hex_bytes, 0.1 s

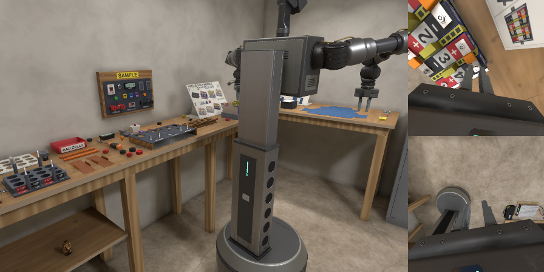R 924 288 1409, 0 100 0, 90 0 -44, 27. L 293 337 2133, 0 100 0, -8 0 100, 14. Base. Camera 1321, 0 30 95, 100 0 0

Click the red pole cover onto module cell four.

800800800800800800C187F97FB82E7F7800538DF3800800800
